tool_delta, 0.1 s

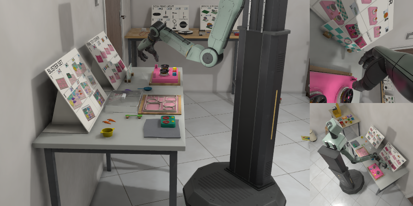R -33 484 2091, 30 82 48, -86 1 51, 62, tips 20 10 149, 31 94 150, 8 90 150, -13 48 80. Base. Camera 601, 0 35 94, 100 1 0

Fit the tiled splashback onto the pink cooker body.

R531536479490502485487t500509500i500495500m501495500r500500499 B500500500
